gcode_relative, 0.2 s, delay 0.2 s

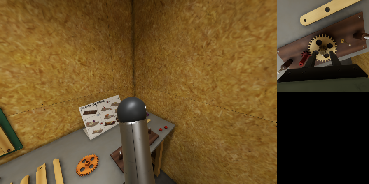R 394 -324 82, 0 0 -100, -31 -95 0, 46. Base. Camera -2 83 671, 66 -67 -34, -72 -70 0

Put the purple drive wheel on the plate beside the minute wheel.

G91 G1 X29.2 Y-47.0 Z3.2 A-4.1 B-4.8 C-2.7 S46.0
